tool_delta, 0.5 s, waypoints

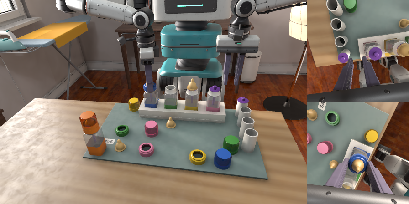R -45 413 742, 0 100 0, -5 0 100, 51. L 260 388 687, -1 100 0, -98 -1 20, 26. Base. Camera 558, -4 56 83, 100 7 0

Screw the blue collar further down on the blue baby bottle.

R501500501500500623490 L492444546501500500504 B500500500
